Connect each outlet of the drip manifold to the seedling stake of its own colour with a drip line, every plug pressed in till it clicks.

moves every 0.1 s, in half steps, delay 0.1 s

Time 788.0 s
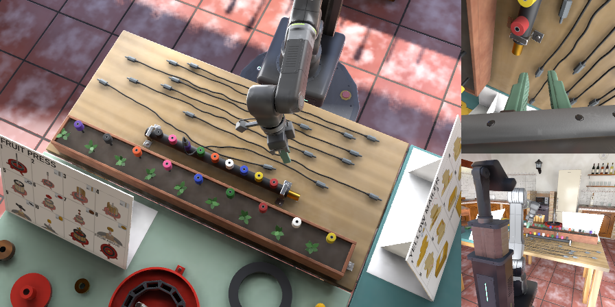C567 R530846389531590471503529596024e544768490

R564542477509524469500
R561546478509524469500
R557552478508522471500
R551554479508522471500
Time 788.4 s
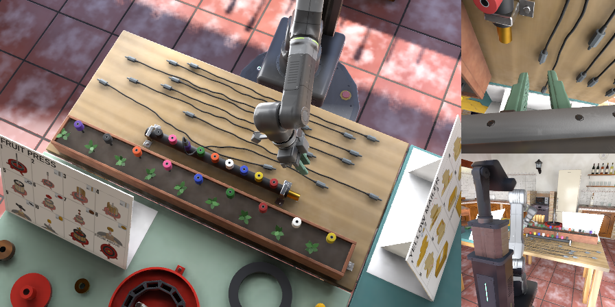C567 R543856384546584471526519595024e544769483

R542554484508524468500
R533548488508524468500
R520534492507518474500
R511520497505512482500
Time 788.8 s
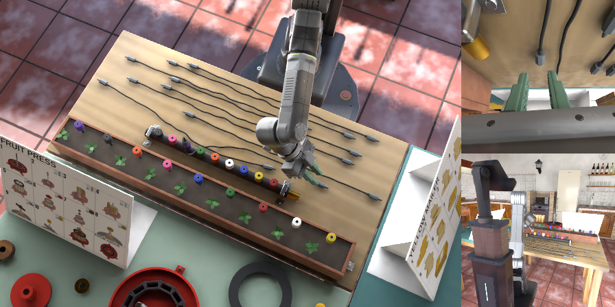C567 R552867380559574467544504590024e543772475

R504510500503508490500
hold
hold
hold
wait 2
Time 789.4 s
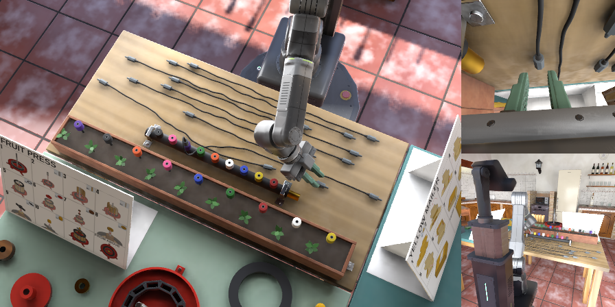C567 R553869379562571466548500587024e541773472

R499498502
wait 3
R506512501
R512526499
R512530499
R506524501
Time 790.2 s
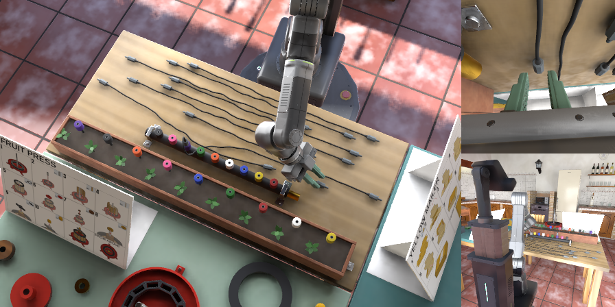C567 R554872379562571466549500587024e541774471

R504514502
hold
R499500502
R499500502500500500475
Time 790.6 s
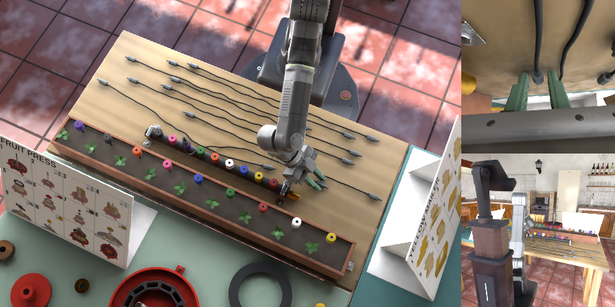C567 R555875379562571466548500587024e541775469

hold
hold
hold
hold
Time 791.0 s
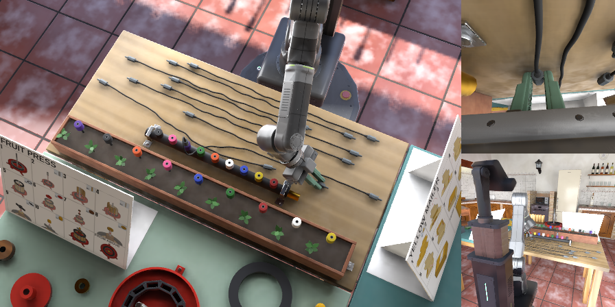C567 R555876379562571466548500587014e541775469

hold
R494480503500496509500
R486458506498492517500
R463436510499488524500
R439424513500486527500
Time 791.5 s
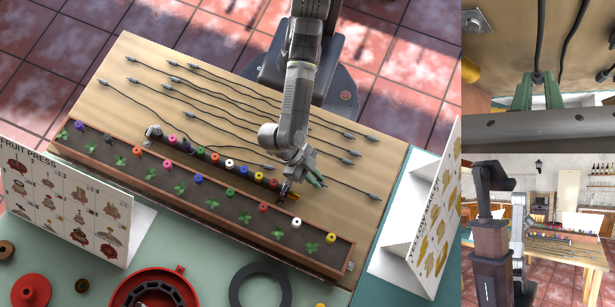C567 R553871380559574467546503589014e542773472

R421424518500486527500
R411430519499486529500
R405438518499484529500
R402446519499484529500
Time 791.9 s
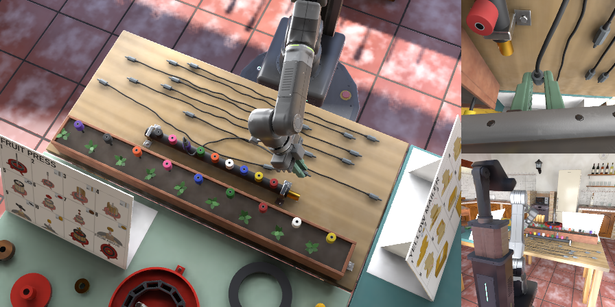C567 R537856383546585472535512593014e542770480

R399454522500484530500
R397456521498486530500
R394462522498486530500
R393466524499484529500
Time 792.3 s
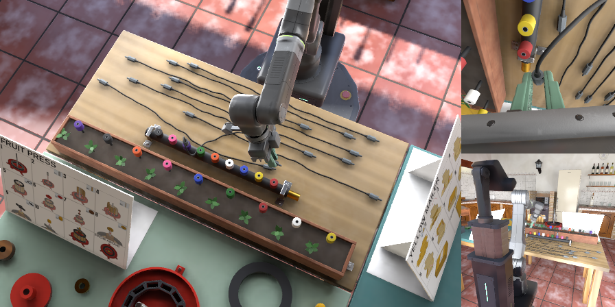C567 R516845387529592475520519596014e540770482

R391470523500484530500
R392474521500486530500
R392478521499486529500
R390480522498486530500
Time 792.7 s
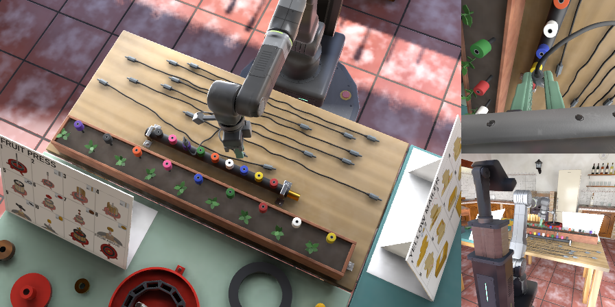C567 R492838391512597477505522597014e536770482

R389482523498486530500
R389482523500484530500
R389484523500484530500
R390488522498486530500
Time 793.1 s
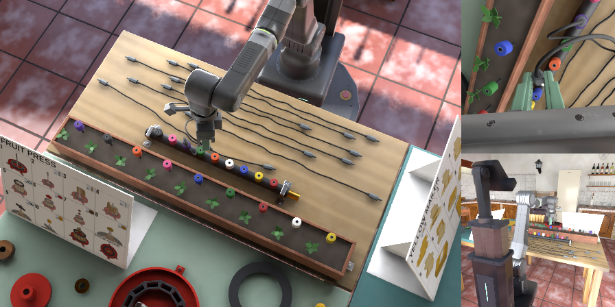C567 R468834396494597477489523597014e531772480

R389488523498486530500
R389488523498486530500
R390490522498486530500
R391492523498486530500
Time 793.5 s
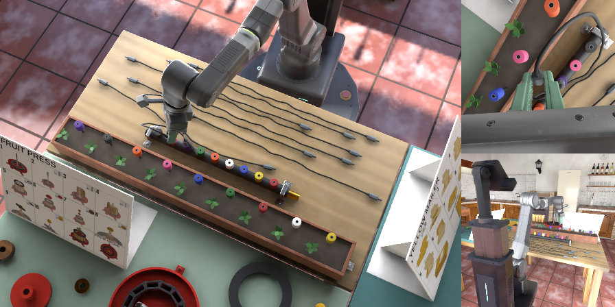C567 R443832400476593474474520594014e525773479

R390492522499484529500
R390492522499484529500
R389494523498486530500
R391496523498486530500
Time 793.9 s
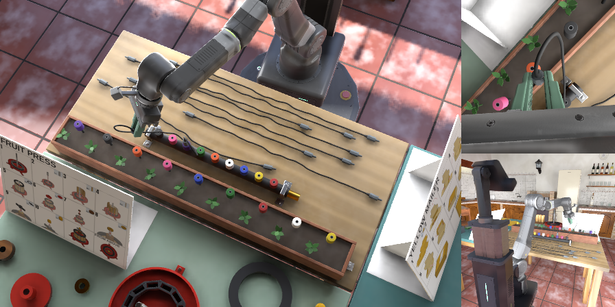C567 R419831405460586469459513590014e517776478

R409510518498486530500
R432524514498486530500
R464530508499488524500
R490526502500492518500
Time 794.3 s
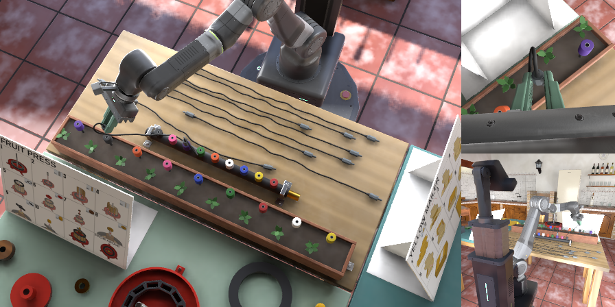C567 R399833409446576463448504585014e510779477

R502514501499496511500
hold
hold
hold
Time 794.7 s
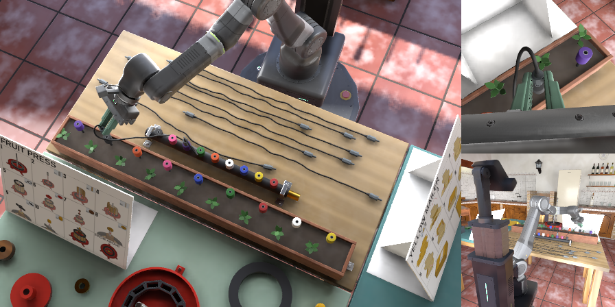C567 R397837409441571461444500583014e510778478

R504498500
R502496501500498500500
R492490507500490500500
R477484513500482500500
R457480523499474502500
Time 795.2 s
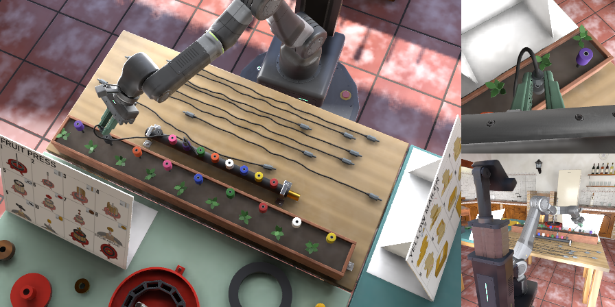C567 R396837409443571459442500581014e509779478

R441478532499470502500
R432476537498468499500
R432480535498466499500
R445500528499466502500
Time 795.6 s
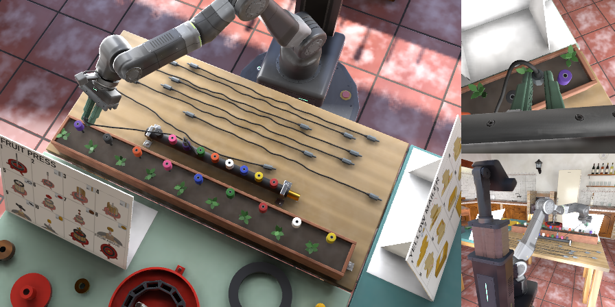C567 R384832415452571448426500567014e498783481

R463522519499468502500
R484526510499474502500
R495520504499480502500
R504508502499488502500
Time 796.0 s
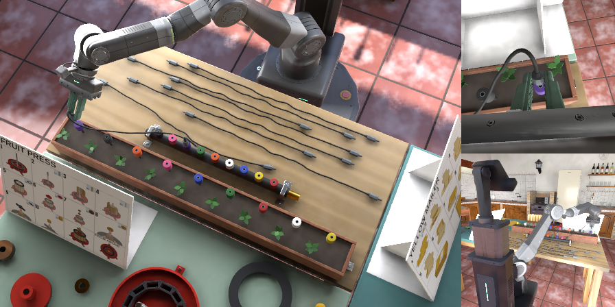C567 R375836419466570438412500548014e485791482

hold
hold
R502498501
hold
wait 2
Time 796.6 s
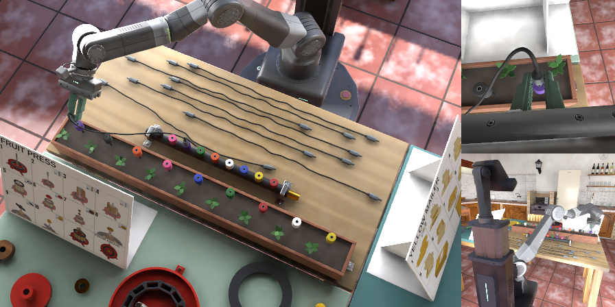C567 R375837419469570436410500544014e484792482

R504498500
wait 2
R502498501
hold
R502502501
R502508501
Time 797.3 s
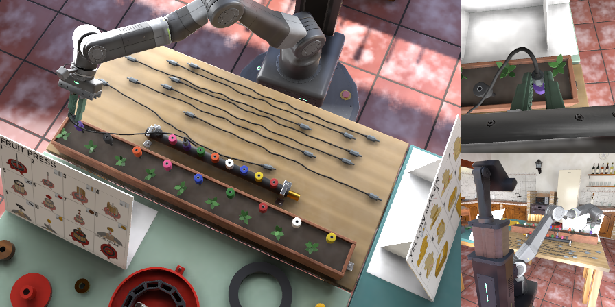C567 R375837419469570436410500544014e484792482

R502514501
R502516501
R502518501
R502520501
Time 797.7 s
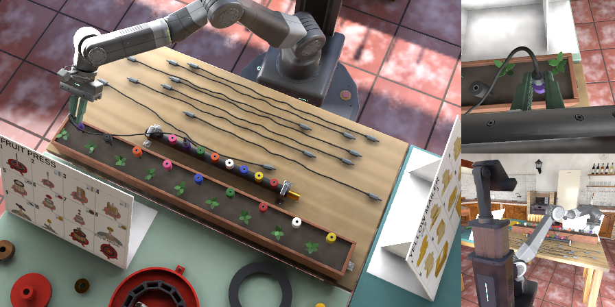C567 R375841419468570436410500544014e484792482

R503526499501500498500
R503534499
R503538499
R503530499
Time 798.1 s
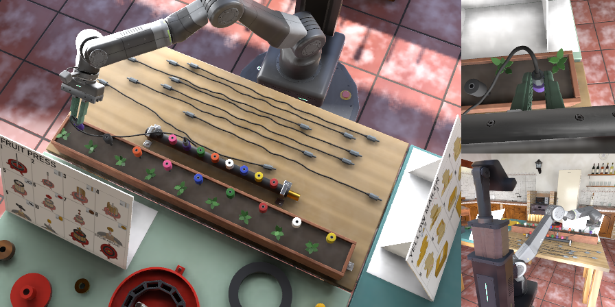C567 R375843419468569435410499544015e484792482

R503526499
R503518499
R503508499
R503498499
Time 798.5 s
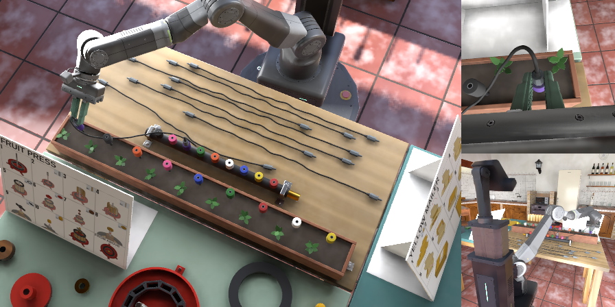C567 R375843419467568435410499544014e484792483

R503494499
R504492500
hold
hold
R504492502499500502510
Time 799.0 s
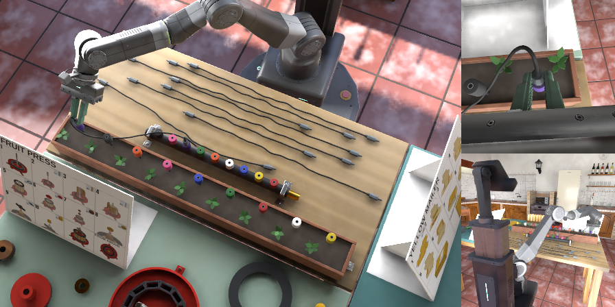C567 R375843419469570436410500544014e483793482

hold
hold
hold
hold
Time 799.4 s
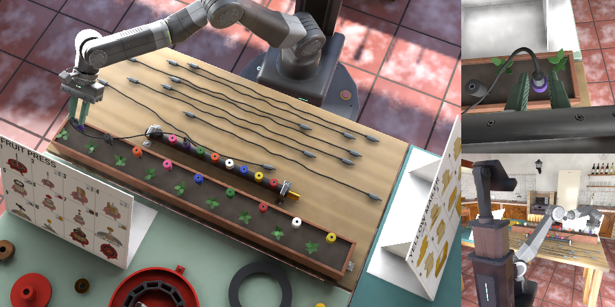C567 R375842419468570436410499544024e484792482

hold
R505494507
R511478517
R528456528501504494500
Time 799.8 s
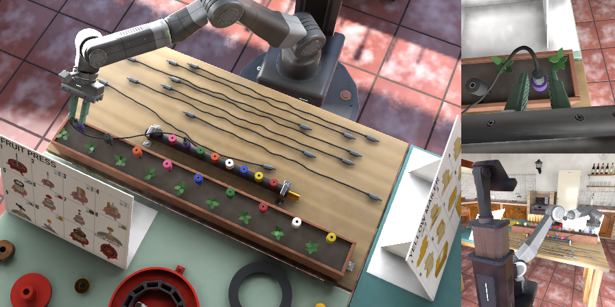C567 R376842420468570436410500544024e484792483

R549436532505510487500
R573434520508514480500
R594452497509518473500
R607472481510520472500
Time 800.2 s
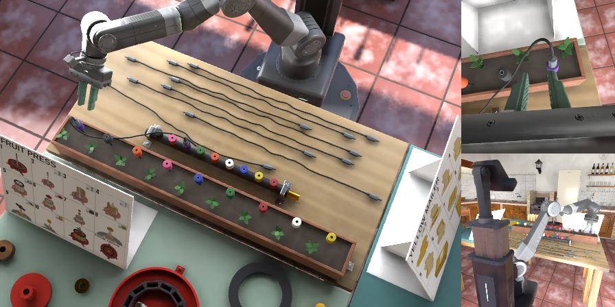C567 R387830425472576441414508551024e492785486

R612482475510520472500
R613490473510520472500
R611496472510520472500
R611498472511520470500
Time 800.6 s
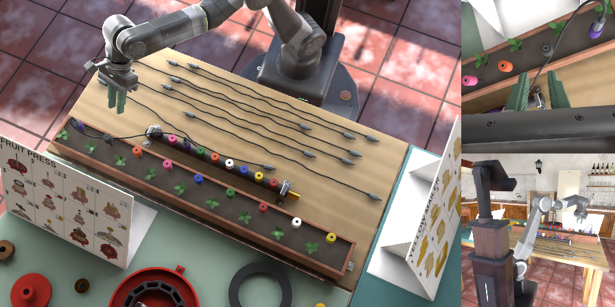C567 R411827419480585451427521565024e507778485

R611500472511520470500
R612504475510520472500
R612506475510518472500
R610510474510518472500
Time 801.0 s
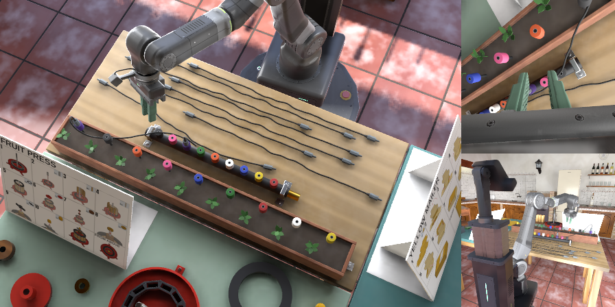C567 R435828414492591460443529577024e518773485

R610514471510520472500
R610518474510520472500
R610522474511520470500
R608528475511520470500
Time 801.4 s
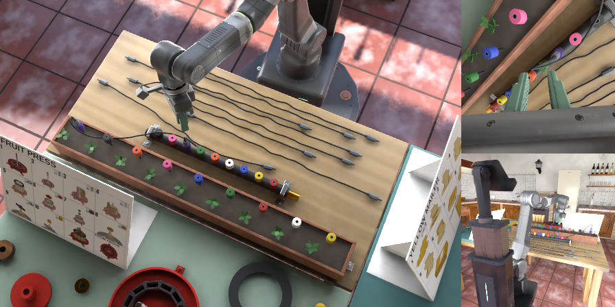C567 R458831408507594468462532586024e526771486

R603534475508520471500
R601540475508520471500
R600546477510520472500
R598552476510520472500
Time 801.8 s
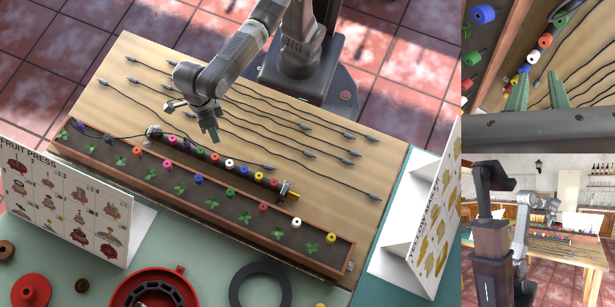C567 R480839402522594473483531593024e530770485

R593558476510520472500
R588566478508520471500
R584570481508520471500
R574570484510520472500
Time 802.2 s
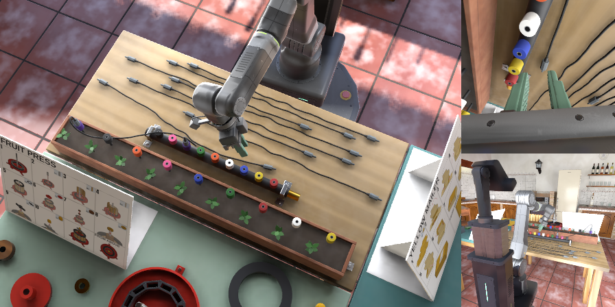C567 R502855397540588475506525597024e533771481

R561568487510520472500
R544556489508518475500
R526538493506514480500
R512520499503508486500
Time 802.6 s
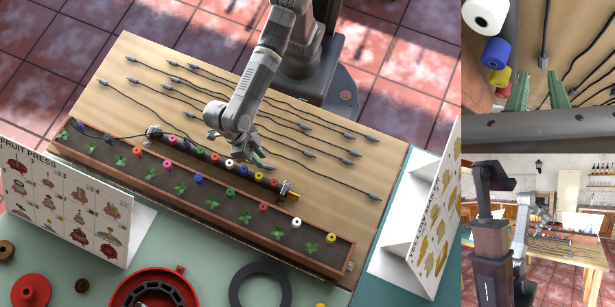C567 R512866394551582475521516596024e531773476

R504506502501504494500
hold
hold
hold
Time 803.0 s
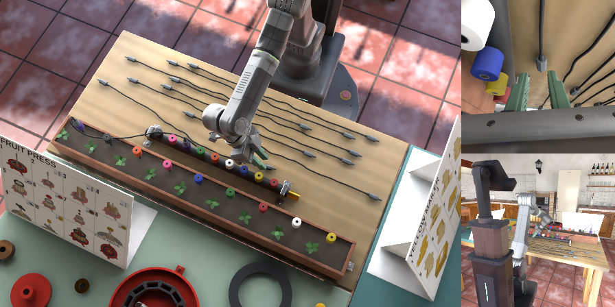C567 R513868394554580475524514596024e530774474

hold
hold
R499498502
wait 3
R511514501500504500500
R518530500500506500500
R516532499500504500500
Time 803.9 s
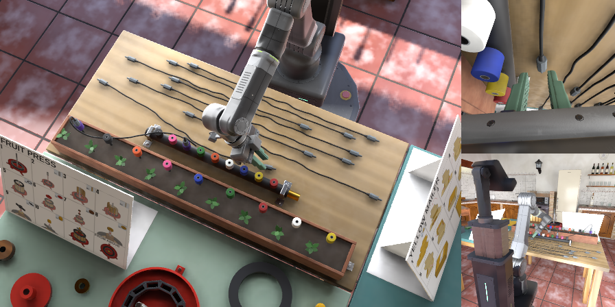C567 R513869394554580474526514596024e530774474

R509524500500502500500
R504514502
R504506502
hold
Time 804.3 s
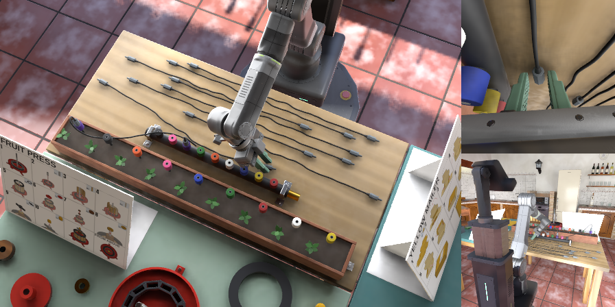C567 R516875394553580473528514595024e530775472

hold
R499498502500500500476
hold
R499500502
hold
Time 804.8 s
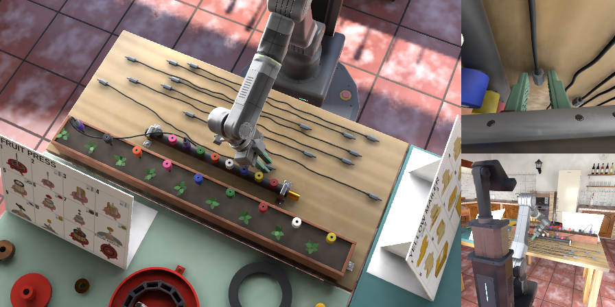C567 R516875394553580473528514595024e529775472

hold
hold
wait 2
R501482503495496509500
R498462504493490519500
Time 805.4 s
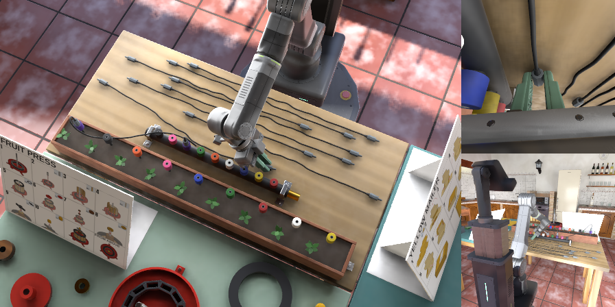C567 R515875394553580473527514595014e530774473

R490436506492484525500
R479418505490480528500
R473410509488480532500
R467410512488480532500
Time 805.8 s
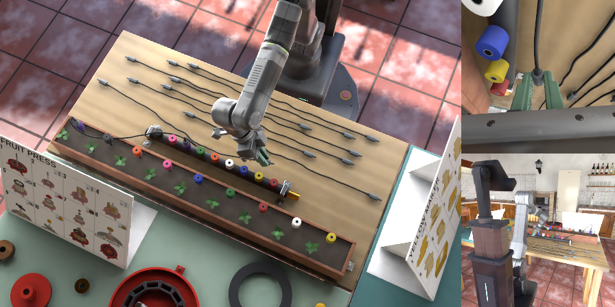C567 R513863394542586473514524596014e535771480

R461412514491480531500
R457414514491482531500
R452418514488482532500
R447422515488480532500
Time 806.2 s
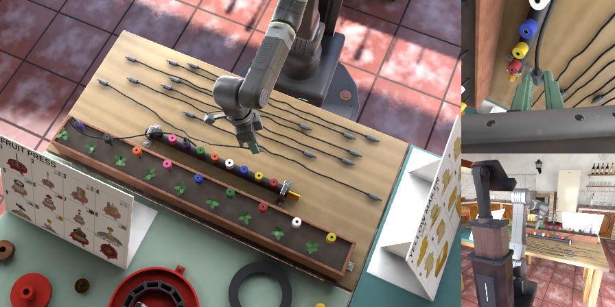C567 R505844397525592470493532594014e540768490

R441428519488480532500
R435432521488480532500
R428442521490480533500
R421452522491482531500
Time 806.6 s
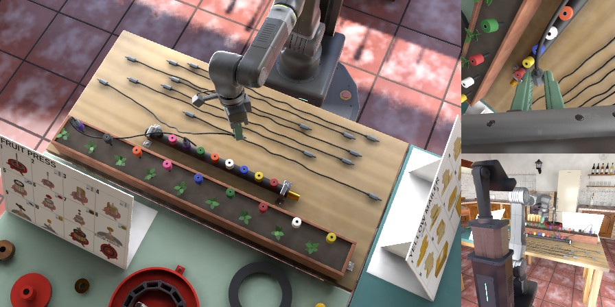C567 R492828400508593464471537588014e542767497

R416462524489482530500
R412472527488480532500
R409488527490480533500
R409500527490482533500
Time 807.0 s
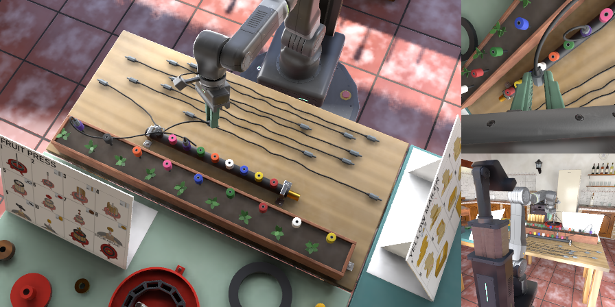C567 R474820405493590456450535580014e541766499

R412518527488482532500
R417532525488480532500
R426552520488480532500
R440568516490482533500
